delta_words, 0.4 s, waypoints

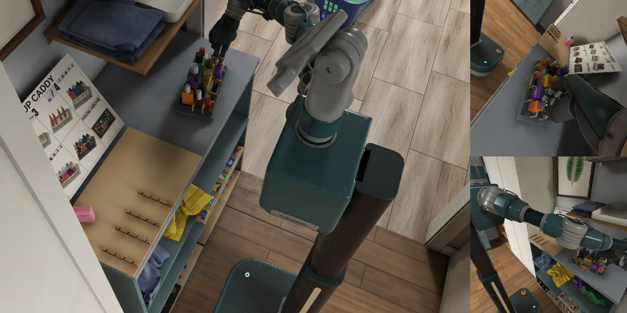R 31 1215 1190, -15 99 2, -46 -5 -89, 6, tips 15 36 124, 23 58 125, 6 58 125, -10 42 56, -22 42 51. Base. Camera 1321, 5 84 54, 100 -6 0

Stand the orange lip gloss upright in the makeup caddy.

R right 1 down 16 away 1 close 6t502515495i498492497m500492496r500500500l500500500 B500500500
